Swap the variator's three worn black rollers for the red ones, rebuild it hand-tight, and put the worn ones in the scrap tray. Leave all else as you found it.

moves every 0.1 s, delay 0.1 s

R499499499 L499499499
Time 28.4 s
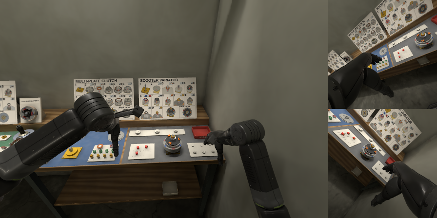C531 R557622360500600500476500597096t515488623i521606624m504606625r487607622l472604602e582627284 L460596349500600500525500403096t515512623i521394624m504394625r487393622l472396602e404577285 E486531

R499496499e506495500 L500496499e505506500
R500489499e514485499 L500489499e513513501
R500483499e520476499 L500483498e519515500
R500482499e521473498 L499483498e521513500
R500499499 L500500498500500500500e498498500
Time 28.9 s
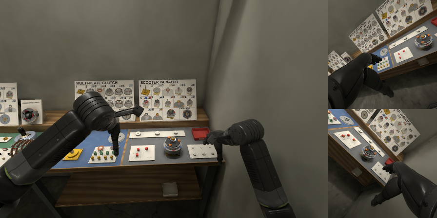C531 R557622360500600500475500597096t515488623i521606624m504606625r487607622l472604602e587625284 L461595349501600500525500403096t515512623i521394624m504394625r487393622l472396602e409584285 E486531

hold
L499495499
R500499499
hold
hold
B503502497
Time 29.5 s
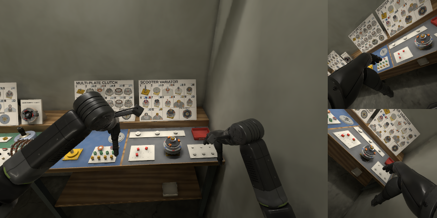C531 R556622360500600500475500597096t515488623i521606624m504606625r487607622l472604602e586625284 L461595349500600500524500403096t515512623i521394624m504394625r487393622l472396602e409583285 E486531

B509507491
B516514484
R496499501500500500500 B524520476
B531525469
B537530463
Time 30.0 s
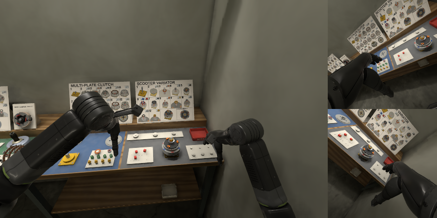C531 R555622360499600500475500597096t515488623i521606624m504606625r487607622l472604602e584625286 L460594349500600500524500403096t515512623i521394624m504394625r487393622l472396602e406584286 E486531

B543534459
B547537454
B550539450
B553540448
B554541448
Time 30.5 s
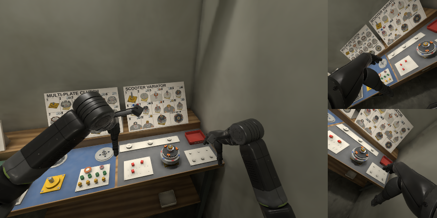C531 R556622360499600500476500597096t515488623i521606624m504606625r487607622l472604602e586625285 L460595349500600500524500403096t515512623i521394624m504394625r487393622l472396602e408583286 E486531

B554542447
B553541448
B550539451
B548537453
B542533458
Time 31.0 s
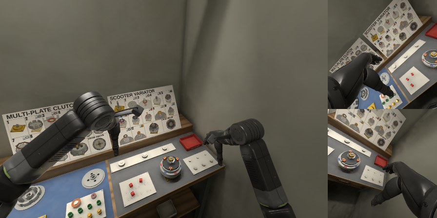C531 R557622360500600500476500597096t515488623i521606624m504606625r487607622l472604602e587625284 L461595349501600500524500403096t515512623i521394624m504394625r487393622l472396602e409583286 E486531

B537529463
B532526468
B525520475
B517514483
B510508490
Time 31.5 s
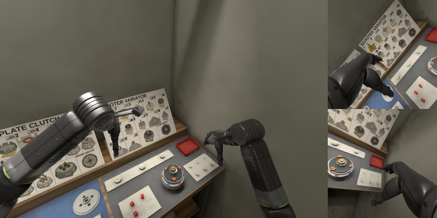C531 R557622359500600500476500597096t515488623i521606624m504606625r487607622l472604602e587625283 L461595349501600500524500403096t515512623i521394624m504394625r487393622l472396602e409583285 E486531

hold
hold
hold
hold
hold
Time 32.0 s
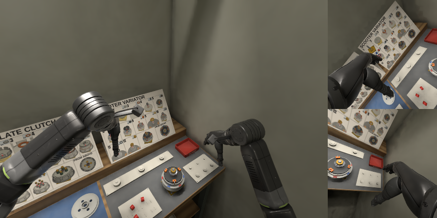C531 R556622360499600500476500597096t515488623i521606624m504606625r487607622l472604602e586625284 L461595349500600500524500403096t515512623i521394624m504394625r487393622l472396602e408583286 E486531

hold
hold
hold
hold
hold
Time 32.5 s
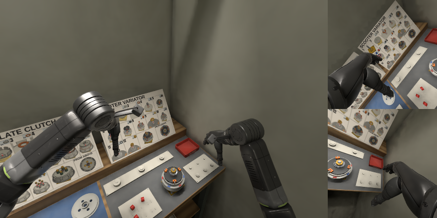C531 R556622360499600500475500597096t515488623i521606624m504606625r487607622l472604602e586625284 L461595349500600500524500403096t515512623i521394624m504394625r487393622l472396602e408583285 E486531

hold
E500505
E499525
E498552
E497571
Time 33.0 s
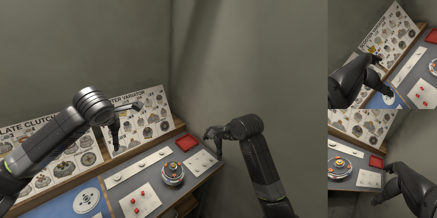C534 R556621360499600500475500597096t515488623i521606624m504606625r487607622l472604602e586624285 L460594349500600500525500403096t515512623i521394624m504394625r487393622l472396602e408582286 E486534

E497569
E498546
hold
hold
hold
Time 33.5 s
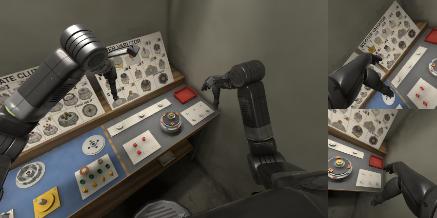C550 R555615364499600500474500597096t515488623i521606624m504606625r487607622l472604602e585618288 L459588351500600500526500403096t515512623i521394624m504394625r487393622l472396602e408576287 E485550

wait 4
Ri499500500m500492500r500498500
Ri497500500m500470494r500475500l501490505
Ri495500500m501447474r501445484l504460505
Ri495500500m502448453r502440459l507438484
Rm502468456r502460446l506447457
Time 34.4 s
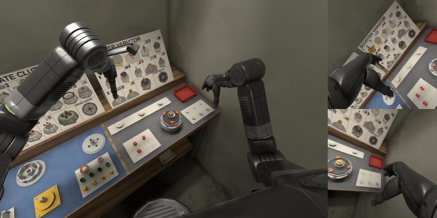C550 R555615364499600500474500597087t515488623i518605624m504575619r488580621l473591608e585618288 L459588351500600500526500403096t515512623i521394624m504394625r487393622l472396602e408576287 E485550

Rl503474455
Rm501499492l500496472
Rm500500498r501500495l500500493
Rl501500498
Rr500500499l501500498
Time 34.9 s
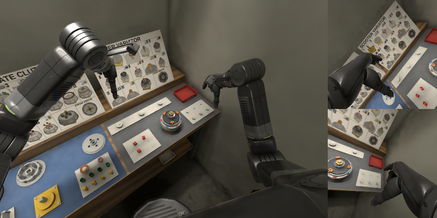C550 R555615364499600500474500597072t515488623i515605624m506544575r490540567l478538562e585618288 L459588351500600500526500403096t515512623i521394624m504394625r487393622l472396602e408576287 E485550

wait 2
Li499500500m500507500r500502500
Li497500500m500533494r500520501l501508504
Li495500500m501556473r501552487l503537506
Li495500500m502552456r502563458l507561486
Lm502529460r502544447l507556457
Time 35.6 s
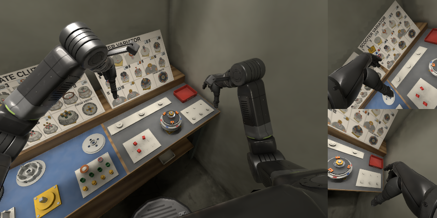C550 R555615364499600500474500597072t515488623i515605624m506544575r490540566l479539560e585618288 L459588351500600500526500403086t515512623i518394624m504427619r488416622l473407607e408576287 E485550

Lm501509477r502516459l505528452
Lm501503492r501502485l501504471
Lm500501494r500500498l500499493
Lm500500496r500500498l500500498
Lr500500498l500500498
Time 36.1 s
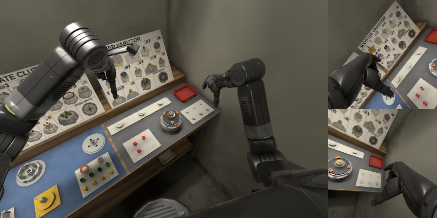C550 R555615364499600500474500597072t515488623i515605624m506544575r490540566l479539560e585618288 L459588351500600500526500403071t515512623i515395624m506457577r490461570l479461562e408576287 E485550

Lr500500498l500500498
Lr500500498
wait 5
R496499498i500498501 L497501497i500502501
R479499497500502500500t500506502i500488502 L484510489500503500500t500494502i500512502
R460499495500505500500t500511502i500483502 L469520479500505500500t500489501i500517499
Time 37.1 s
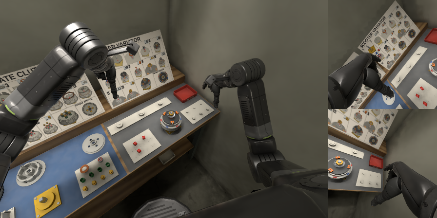C550 R554615364499600500474500597072t515488623i515605624m506544575r490540566l479539560e585618288 L459588351500600500526500403072t515512623i515395624m506457575r490460566l479461560e407577287 E485550

R448499493500506499500t500511501 L460525473500507500500t500489501i500514497
R447499493501506499500t500511500i500490500 L459526472500507500500t500489499i500510490
R449499494501506500500t500509499i500490499 L461526473500507500500t500491496i501510484
R451500494500506500500t500510500i500490500 L463526474500507500500t500489490i501511486
R450500494500505500500t500512500i500489500 L463526474500507500500t500488483i500503492
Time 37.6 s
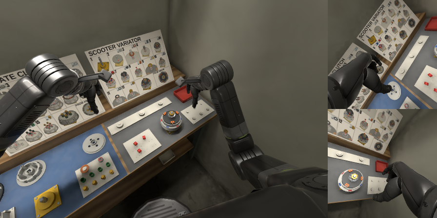C550 R532615361500600500484500599046t515503625i515585626m506544575r490540566l479538560e571620293 L441600340500600500515500401044t515497624i516418616m506457575r490460566l479461560e391585268 E485550

R454500494500505500500t500512500i500493500e475495511 L462526474500506500500t500490486i500503498
R470499496t500510500i500495500e490494510 L462526474500506500500t500494496i500503499
Rt500509500i500496500 L462526474500507500500t500489501i502513496m500500497r500499498l500499498
Rt500508499i501487498m500500499r500500499l500501498 L463526474500507500500t500498498i500501500m500500499r500499500l500499500e479483447
Rt500499500i500498500m500500499r500501500l500501499 L463526474500507500500t501494496i501505499m500500499r500499499l500500499
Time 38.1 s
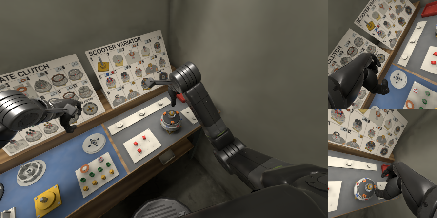C550 R513615360501600500490500600025t515518625i515574626m506544574r490540566l479538560e561618298 L422614327500600500503500400025t516482610i517427607m506457574r490460566l479461560e377585241 E485550

Rt500502500m500500501r500500501 L462526474500507500500t500507498i499494502m500500502r500500501l500500501
Ri499505501m500500501r500500501 L465524476500506500500t500502499i499498501m500500501
Rt500502500 L477515484i499495501
L492505493500501500500t500500499
hold
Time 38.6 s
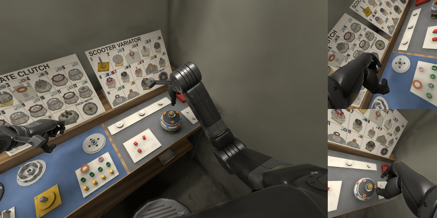C550 R513615360500600500490500600020t515522624i515571626m506544575r490540566l479539559e561619298 L404627316500600500492500400025t516481607i516426607m506457574r490460566l478461560e370575220 E485550

hold
hold
L501499500
hold
R501499499 L502499500
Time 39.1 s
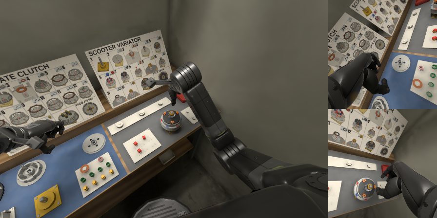C550 R513615360500600500490500600020t515522624i515571626m506544575r490540566l479539559e561619298 L404627315500600500492500400026t516482606i516425607m506457574r490460566l478461560e370574219 E485550

R502499499
hold
hold
L501498499
hold
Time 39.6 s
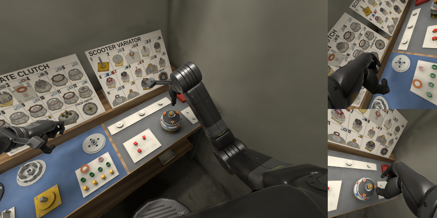C550 R513615360500600500490500600020t515522624i515571626m506544575r490540566l479539559e561619298 L404627315500600500492500400026t516482606i516425607m506457574r490460566l478461560e370575219 E485550

Re508496505
R501499500e523487513
Re534479519
Re536474520
Re534472520
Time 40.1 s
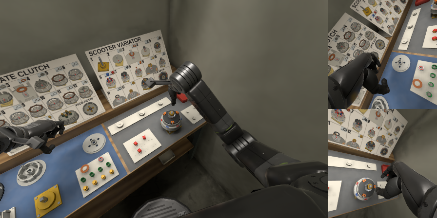C550 R513615360501600500490500600020t515522624i515571626m506544575r490540566l479539559e569614302 L404627315500600500492500400026t516482606i516425607m506457574r490460566l478461560e370574219 E485550

Re531469519
Re528467518
Re526464517
R501499499e523463516
Re520462515
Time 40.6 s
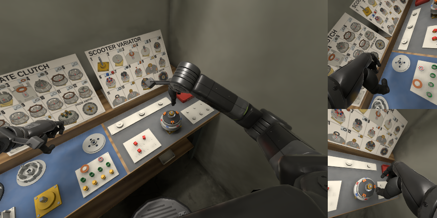C550 R513615360501600500490500600020t515522624i515571626m506544575r490540566l479539559e585598311 L404627315500600500492500400026t516482606i516425607m506457574r490460566l478461560e370574219 E485550

Re517462513
Re513461512
Re510461511
Re509463509
Re506463508
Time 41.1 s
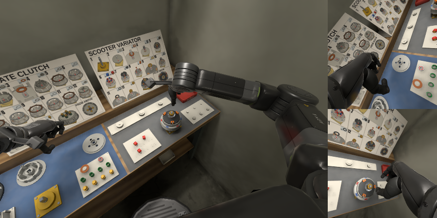C550 R513615359500600500490500600020t515522624i515571626m506544575r490540566l479539559e593578318 L404627315500600500492500400026t516482606i516425607m506457574r490460566l478461560e370574219 E485550

Re503461508
Re501461507
Re498461506
Re496461505
Re495463504
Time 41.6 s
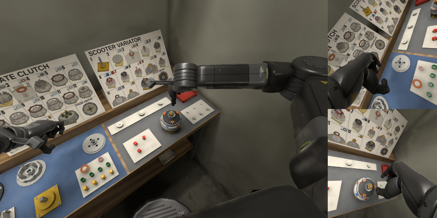C550 R513615359500600500490500600020t515522624i515571626m506544575r490540566l479539559e594559322 L404627315500600500492500400026t516482606i516425607m506457574r490460566l478461560e370574219 E485550

R501499499e494474502
hold
hold
hold
hold
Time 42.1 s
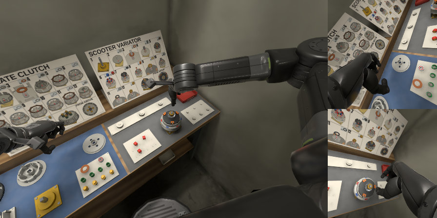C550 R513616359500600500490500600020t515522624i515571626m506544575r490540566l479539559e593549323 L404627315500600500492500400026t516482606i516425607m506457574r490460566l478461560e370574219 E485550

R501503499500508500500
R501507499500515500500
R500509499500518500500
R501509500500518500500
R501509499500519500500
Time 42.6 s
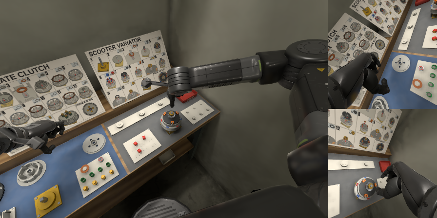C550 R513619359500600500510500600020t515522624i515571626m506544575r490540566l479539559e589551325 L404627315500600500492500400026t516482606i516425607m506457574r490460566l478461560e370574219 E485550

R501508499500519500500e481504507
R501508499501518500500
R501508499501518500500
R501509499500518500500
R501509500500518500500
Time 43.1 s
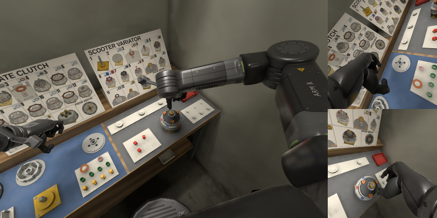C550 R513622359500600500542500591020t515522624i515571626m506544575r490540566l479539559e580553328 L404626315500600500492500400026t516482606i516425607m506457574r490460566l478461560e370574219 E485550

R501509499500518500500
R501508499500518500500
R501509499500518500500
R501509499500518500500
R501509499500519500500e485509501
